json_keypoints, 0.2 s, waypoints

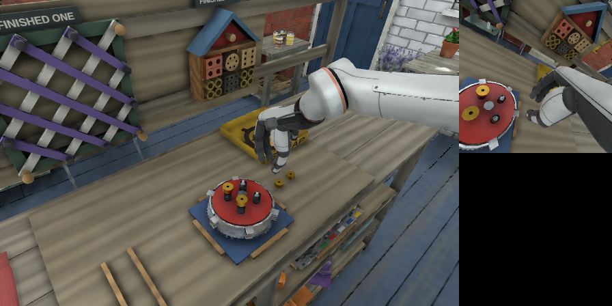R 593 -56 143, -1 0 -100, 96 -29 -1, 31, tips 21 41 177, 34 93 178, 9 92 178, -14 58 93, -30 56 85. Base. Camera 238 390 614, 59 -51 -63, -63 -77 3
{"arm": {"points": [594.0, -56.0, 263.2, 568.5, -48.3, 143.5, 616.8, -63.1, 142.9], "thumb": [21.3, 40.7, 177.0], "index": [33.5, 92.5, 177.8], "middle": [8.9, 92.4, 178.1], "ring": [-14.1, 57.6, 93.3], "little": [-30.2, 55.5, 84.5]}, "base": [0.0, 0.0, 0.000]}

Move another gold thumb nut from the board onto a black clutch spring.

{"arm": {"points": [590.9, -98.7, 219.6, 565.5, -97.2, 99.6, 615.9, -99.8, 99.5], "thumb": [21.0, 40.2, 177.0], "index": [33.7, 92.3, 177.9], "middle": [8.9, 92.3, 178.1], "ring": [-14.2, 57.6, 93.2], "little": [-29.8, 55.3, 83.8]}, "base": [-0.2, 0.2, 0.000]}
